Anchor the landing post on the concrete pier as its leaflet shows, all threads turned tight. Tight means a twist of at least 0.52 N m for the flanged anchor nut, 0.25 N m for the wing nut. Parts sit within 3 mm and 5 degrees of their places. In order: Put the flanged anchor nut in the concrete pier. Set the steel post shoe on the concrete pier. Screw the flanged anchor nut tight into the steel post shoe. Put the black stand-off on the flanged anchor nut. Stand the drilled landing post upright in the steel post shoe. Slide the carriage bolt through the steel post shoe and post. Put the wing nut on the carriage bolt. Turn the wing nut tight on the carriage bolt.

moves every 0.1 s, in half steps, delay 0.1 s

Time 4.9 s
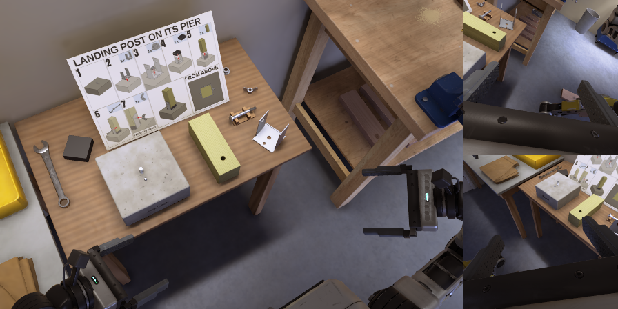C565 R581698317413548513508488599110e656737300 L474712290574544551563482425110e439736208

hold
Re494502506
Re487510517
Re483510521
Re483508521
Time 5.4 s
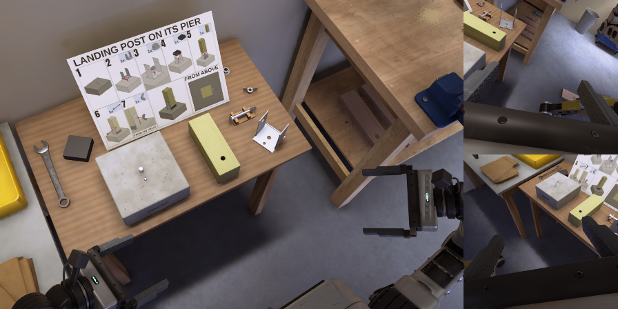C565 R581698317413548513508488599110e655738301 L474712290574545551563482425110e439736208

Re481508521
Re479508521
Re479508521
Re478508524
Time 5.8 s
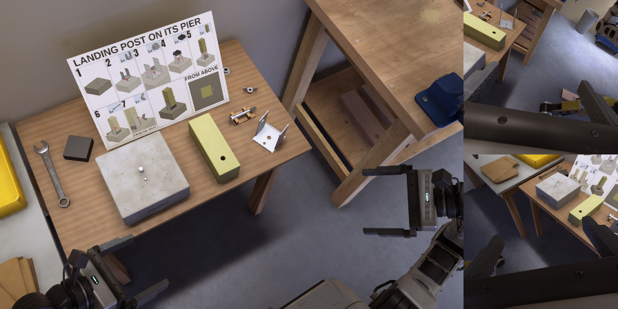C565 R581698317413548513508488599110e650740306 L474712290574544551563482425110e440735208

hold
hold
hold
R500496500 L500496500
R500486500e496486504 L500486500e500486500
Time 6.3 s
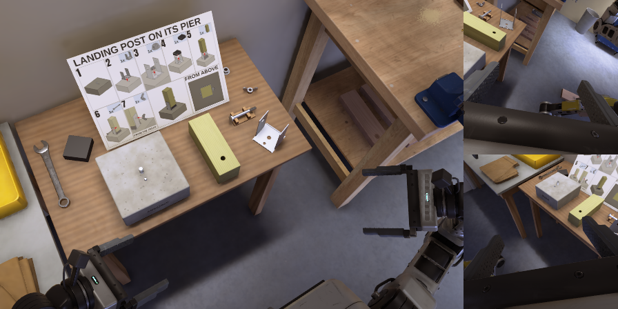C565 R581698317413548513508488599110e648741309 L474712289574544551563482425110e439736208

R500470500e494472504 L500470500e500470500
R500460500e496462502 L500460500e500460500
R500464500e498464500 L500464500e500462498
R500476500e500476498 L500476500e500476498
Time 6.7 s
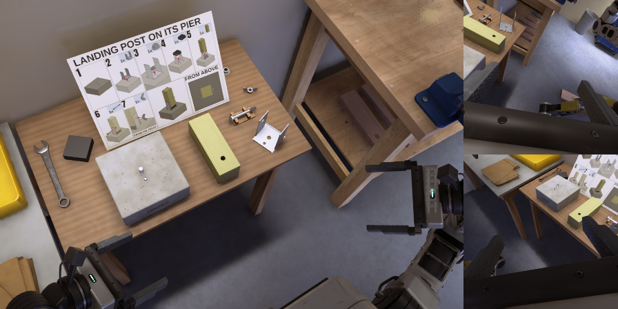C565 R581692317413548513508488599110e647735310 L474706290574544551563482425110e439730208

hold
hold
hold
hold
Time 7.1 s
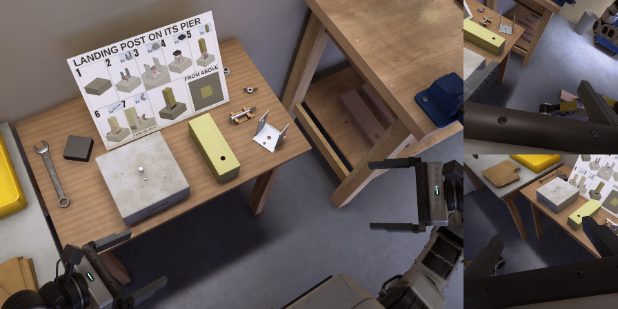C565 R581689317413548513508488599110e647732309 L474703289574544551563482425110e440727208

hold
B501500498
B506500489
B515500476
L500502504 B524499462
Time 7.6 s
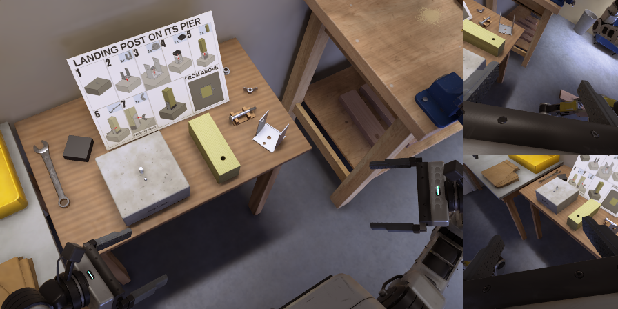C565 R581689317414548515510488599110e648732309 L474703291574544550562482424110e439727210

R500502502 B531498450
B536498440
L502500502 B541498433
B543497428
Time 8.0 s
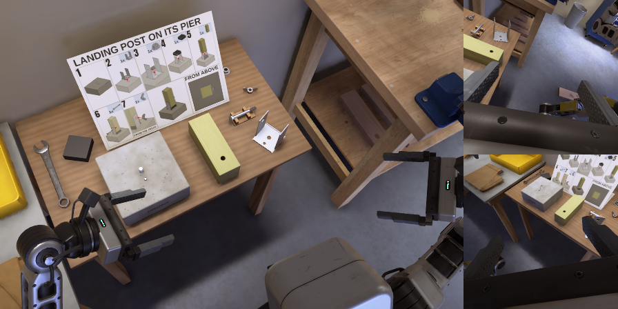C565 R588689323417548527524488596110e652732306 L478703313581544539551482416110e432727238

B544497426
B543497428
B541498433
B537498440
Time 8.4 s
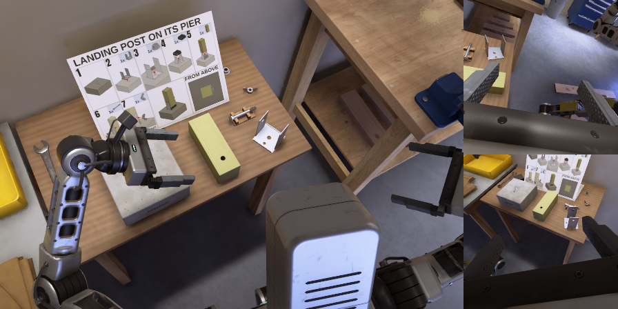C565 R600689331425548545544488589110e659732299 L491703345587544520531481407110e429727282

B531498449
B523499460
B515499474
L498498496 B507500488
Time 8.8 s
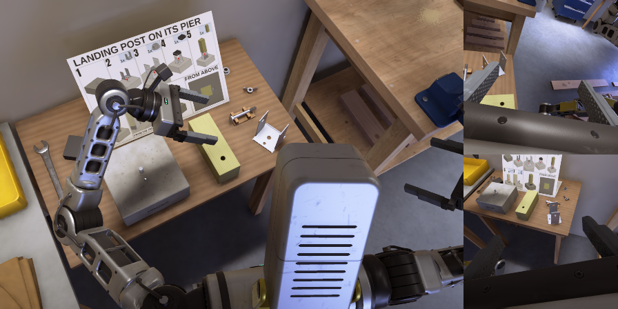C565 R610689335433548556558488581110e663732294 L505703366589545506516481403110e433727314

R498500500 L496498498 B508500498
B520500501
R498500504 B536500501
B547500500
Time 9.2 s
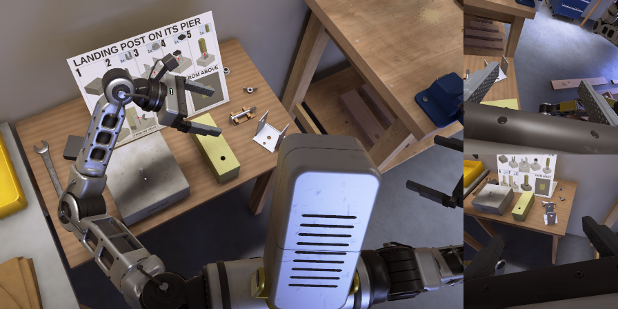C565 R610689337434548558560487579110e663732297 L505702371589544504514482403110e433727321

B547500499
B539500499
B524500500
B508500502
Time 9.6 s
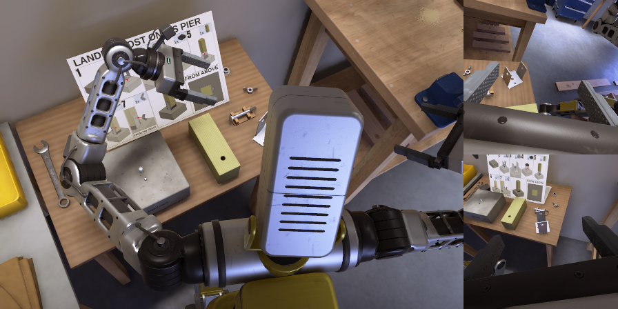C565 R608689358434548557560488579110e661732316 L503703392589544504514481403110e431727340

L502498494 B499500510
B498500522
B499500536
R498500504 L496502502 B500500547
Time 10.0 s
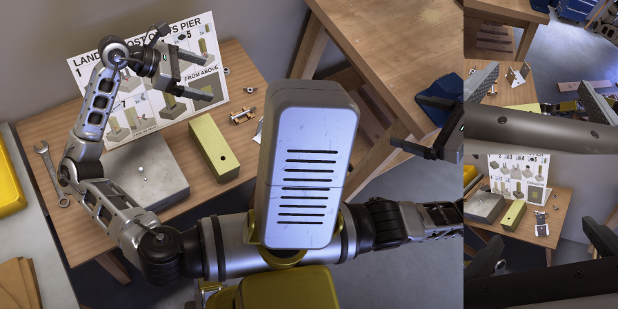C565 R606689361432548555557488581110e659732322 L500703391589545507517482403110e429727339

B501500557
R498500500 B501500565
B500500571
B500500574
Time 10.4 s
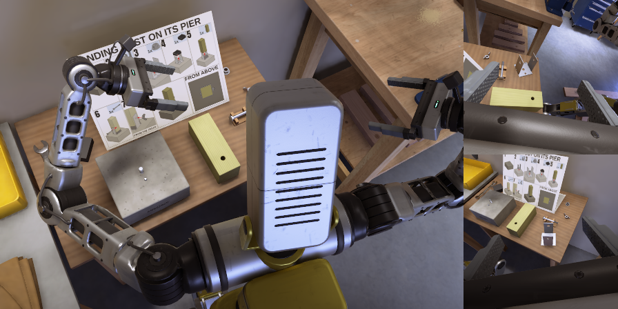C565 R592689372424548543543488590110e652732342 L482703384587545522533482407110e422727320

L500500498 B500500575
L498500500 B500500573
B500500569
B500500562
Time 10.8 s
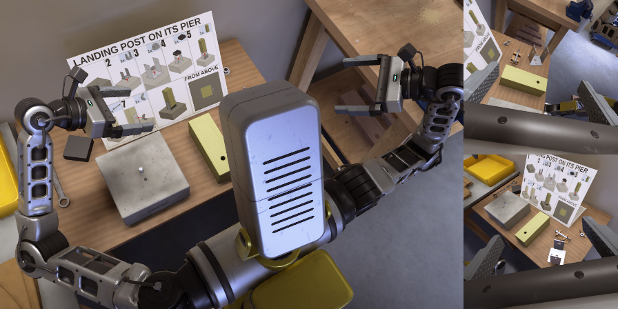C565 R571689382416548525521488597110e636732366 L461703369580544541553481417110e417727292

B500500554
L502500502 B500500543
R502500500 B500500532
B500500519
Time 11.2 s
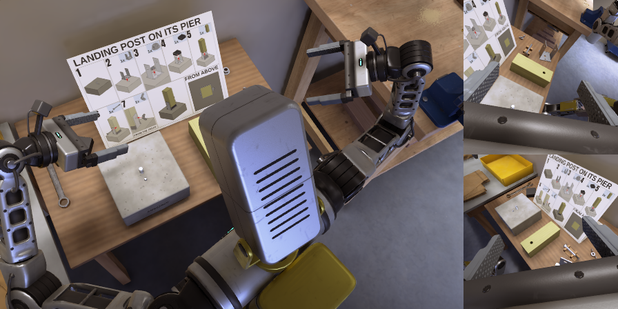C565 R554689386413548510505488599110e622732381 L449703355572544554566482427110e418727272

L502500502
R502500500
hold
hold
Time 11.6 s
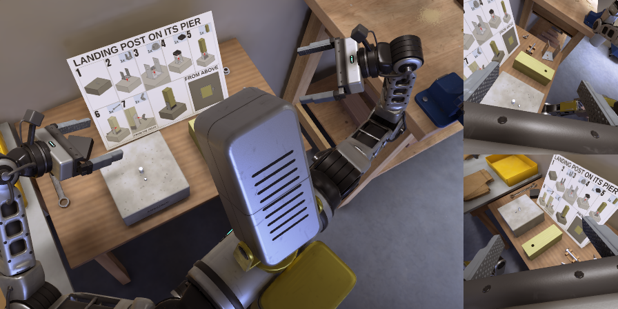C565 R551689386413548507502488599110e618732384 L447703352570544556568482429110e418727268

hold
R495516514500500498495 L490518507498496502500
R488534531500500494486 L477538516496490504494
R477554550497500490500 L462562527496484506500
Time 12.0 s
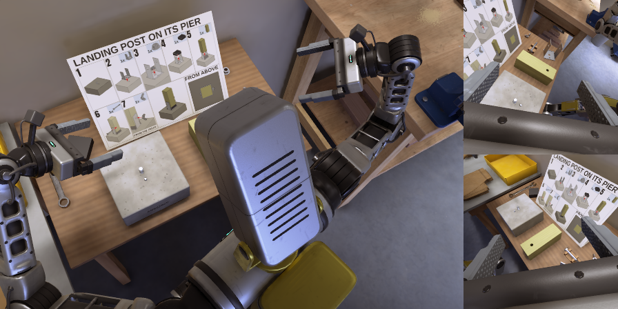C565 R551691388413549507501488599096e618733383 L445705353568546557570482431110e418727268

R472566562497500488491 L454576533495482510490
R473572568497498488500 L450582535493480511500
R473574570497500486490 L448582536493478511496
R473572570497500486500 L448584534495478510500
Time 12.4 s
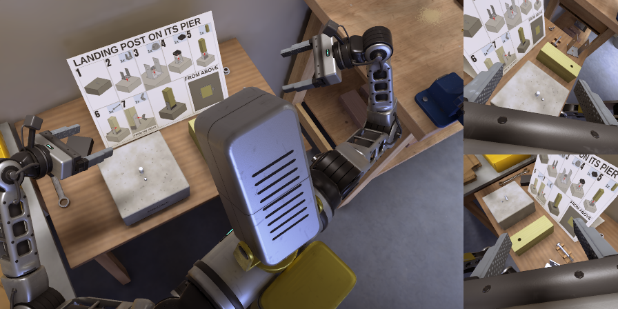C565 R545705402418557505499490600077e617738381 L435722360557553564580484442096e419731266

R473572570499500486491 L448584534495480510496
R473572572499500488500 L448582534493480511500
R473572572499500488491 L450582533493478511497
R473572570497500486500 L452584533493478513500
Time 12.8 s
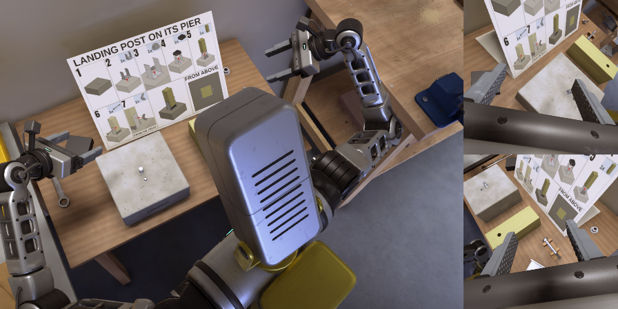C565 R538721417424565503498492600059e618737381 L424740367542560568589488456089e421735266

R471572568497500486490e507454520 L452584533495480512500
R473570568499500488500 L454580533495480510500
R474566566499500488491 L458578531495480508500
R478562562499502490500e476474532 L462574529495480508500
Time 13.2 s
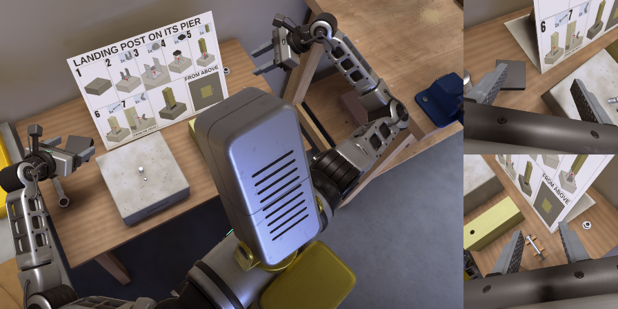C565 R532737431431572501496495600040e619728385 L414758375526566571595493471089e423738269

R482560557499502490500e458512531 L466572526495482508500
R478562558499500490500e444532532 L470566524495484508500
R474568562499500488500 L477556520497486508500
R472574564499500488500 L485540513496490506500
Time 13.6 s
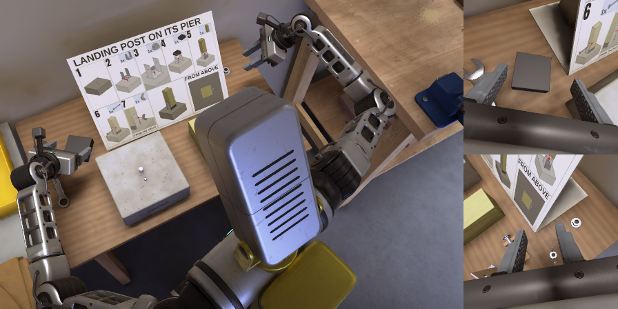C565 R527751444437578500495496600040e611728392 L406773380513570570599498483089e426741274

R472576564497500488497 L492520507
R472578562497500486497
R472580560499500486500
R476574554499500488500
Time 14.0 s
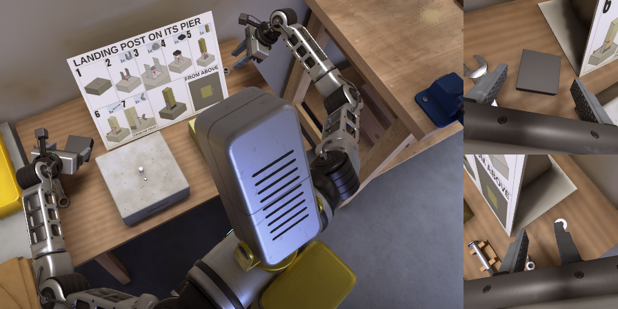C565 R521768458445583497494499600037e593734398 L405777381510571570599500486089e427742276

R483560541499502490500
R488540527
R495518514502500498500
hold
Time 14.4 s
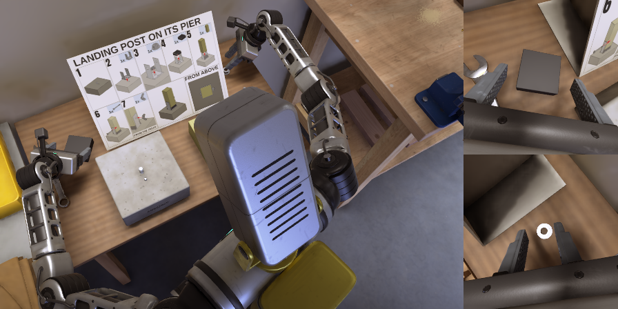C565 R517780465450586497494500600037e577734402 L405777381510571570599500486089e427742276

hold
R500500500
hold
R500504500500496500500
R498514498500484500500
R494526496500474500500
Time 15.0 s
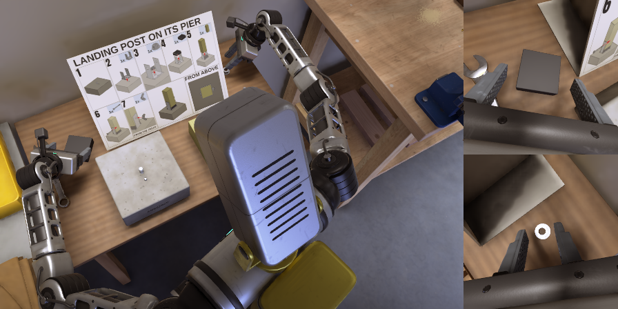C565 R517780465450586497493500600037e576734402 L405777381510571570599500486089e427742276

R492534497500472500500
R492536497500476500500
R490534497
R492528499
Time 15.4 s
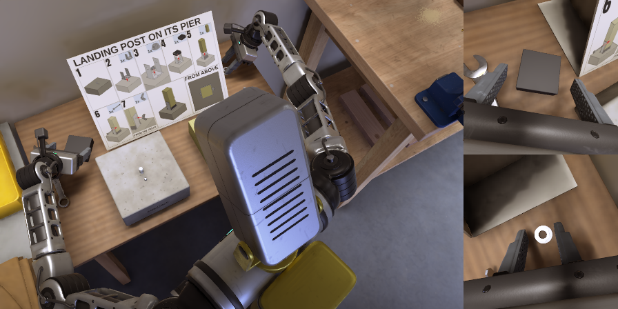C565 R516787465451586487474500597037e565731404 L405777381510571570599500486089e427742276

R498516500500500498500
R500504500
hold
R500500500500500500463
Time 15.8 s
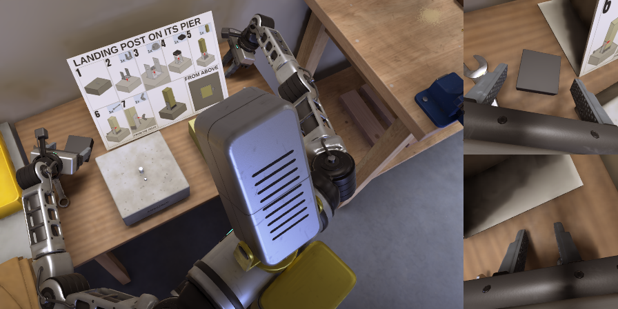C565 R515790464452587486473500596037e561729404 L405777381510571570599500486089e427742276

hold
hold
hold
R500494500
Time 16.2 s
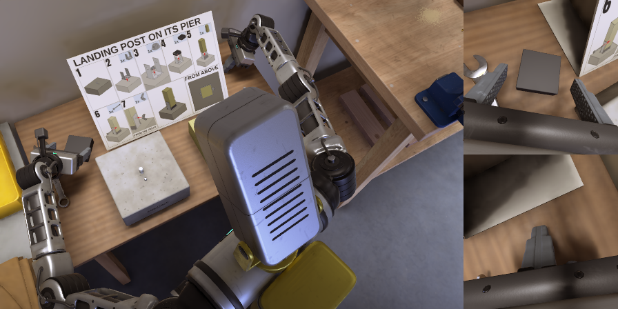C565 R515790464452587486473500596000e561729404 L405777381510571570599500486089e427742276

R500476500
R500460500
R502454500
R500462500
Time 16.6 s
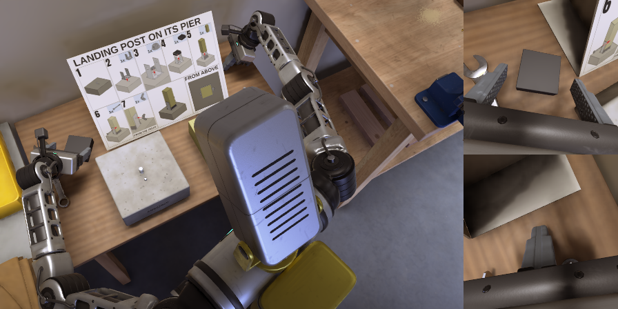C565 R515786464452587486473500596000e564730404 L405777381510571570599500486089e427742276

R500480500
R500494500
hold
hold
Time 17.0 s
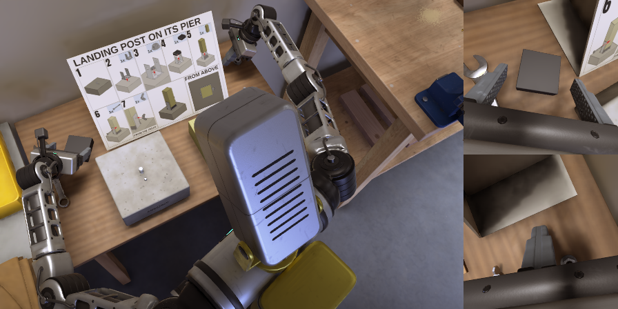C565 R515781464452587486473500596000e566729404 L405777381510571570599500486089e427742276

R502494504500506500510
R504488506500516500511
R511490509500526500500
R515494511500534500508
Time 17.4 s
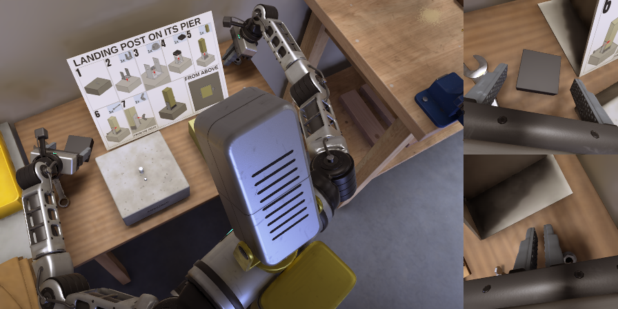C565 R516779465451587490481500598011e569730404 L405777381510571570599500486089e427742276

R517494513500538500500
R517496515500538500508e537520487
R517498515500538502500
R517500515500538502508
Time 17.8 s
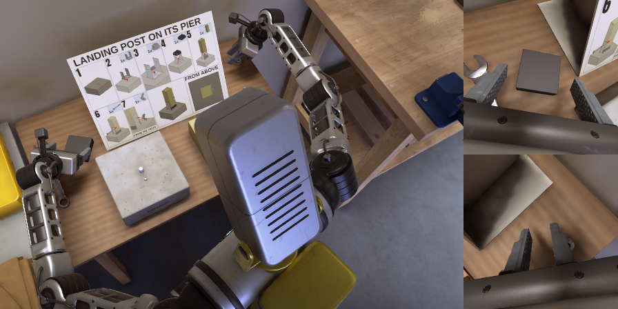C565 R519778468450587504509500600027e578734402 L405777381510571570599500486089e427742276

R519500515500538500500
R519500515500538500503
R517502515500536500500
R519504515500536500500
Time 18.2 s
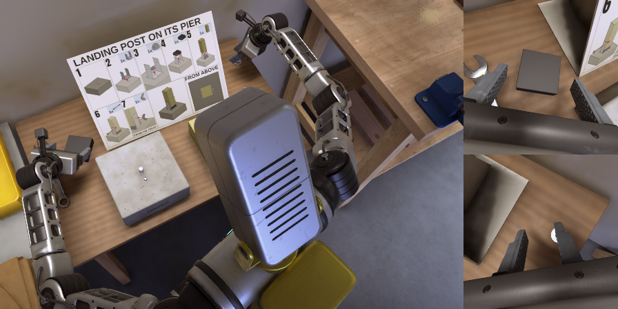C565 R523778471453586519537500593038e585736400 L405777381510571570599500486089e427742276

R519506513500538500500
R517504513500538500500
R515504511500530500500
R511506507500520500500
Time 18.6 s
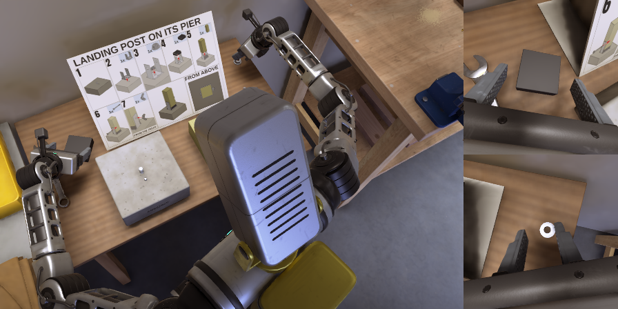C565 R527779474460586531561500579038e589737398 L405777381510571570599500486089e427742276

R504504504500512500500
hold
hold
R496512504500512500500
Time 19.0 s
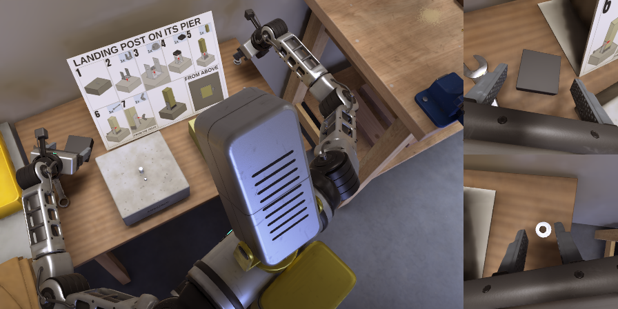C565 R528779475463586534567500574038e590737398 L405777381510571570599500486089e427742276

R492524507500524500500
R492534507500526500500
R493536509500522500500
R495538508500514500500
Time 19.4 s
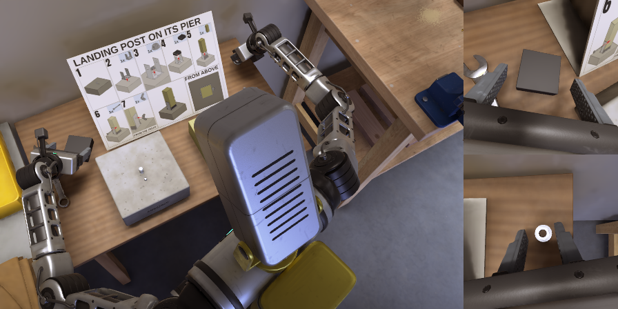C565 R527785477468586539578500563038e588739398 L405777381510571570599500486089e427742276

R494532506
R496518502
hold
R502500502
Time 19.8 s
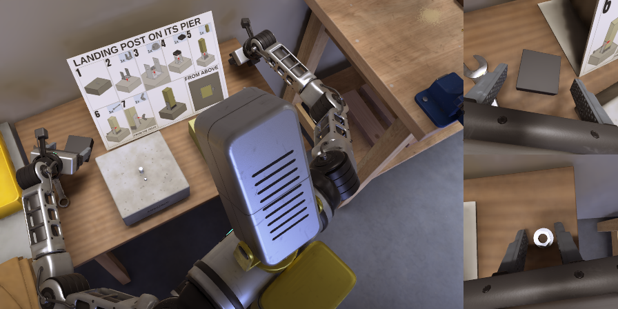C565 R526790478470586540580500560038e585742397 L405777381510571570599500486089e427742276

R502500500500500500462
R500500500
hold
hold
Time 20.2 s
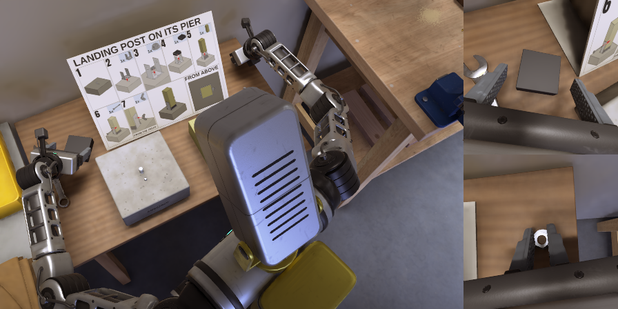C565 R526790478470586540580500560018e585741397 L405777381510571570599500486089e427742276

R500496500
R500480500
R500462500
R500454500
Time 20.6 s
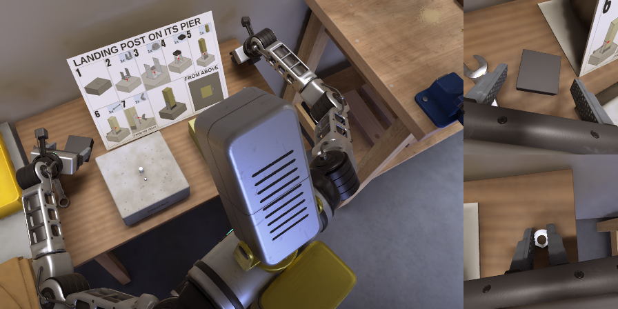C565 R526788478470586540580500560018e585741397 L405777381510571570599500486089e427742276

R500458500
R500474500
hold
hold
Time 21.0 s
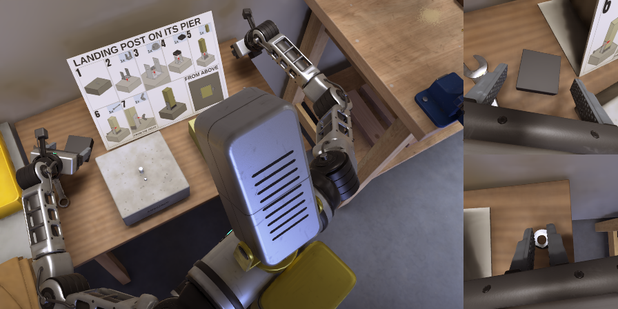C565 R526780478470586540580500560018e586738399 L405777381510571570599500486089e427742276

hold
R499490480500496500500
R499478456500490500500e533502490
R499464432500484500500
R496456414498480500500
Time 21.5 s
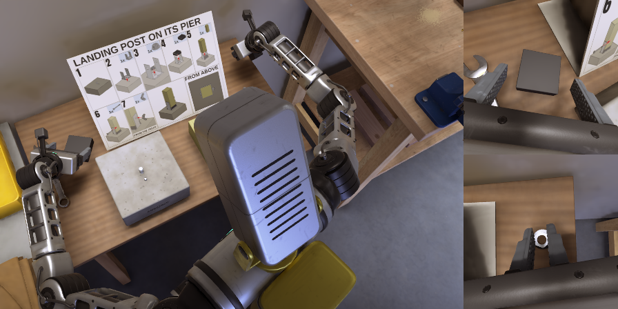C565 R526778473468586540578500563018e590738397 L405777381510571570599500486089e427742276

R492454406498478500500
R489456402498476500500
R487458403498476500500
R483458403498476500500
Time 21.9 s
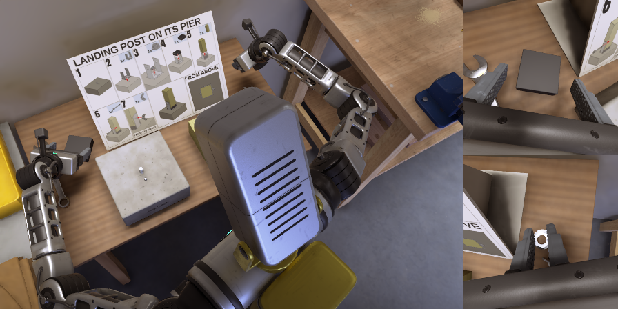C565 R524768454463586534567500574018e603734394 L405777381510571570599500486089e427742276

R481458401498478500500
R479462401498478498500
R477464401500478500500
R473464402500476500500
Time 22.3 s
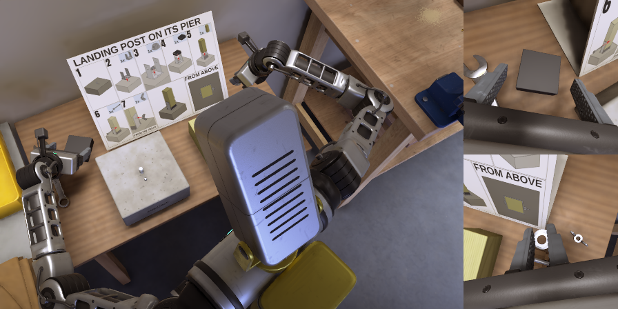C565 R521759432458587527554500584018e610728393 L405777381510571570599500486089e427742276

R471468400498476500500
R467470400498478500500
R465472402498478500500
R463476402498478500500
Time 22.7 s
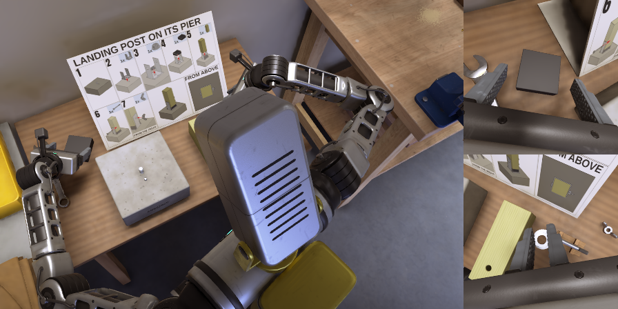C565 R515752410454587520539500592018e608728394 L405777381510571570599500486089e427742276

R461482402498476500500
R459484403500476500500
R455490403500478500500
R451498405500478500500
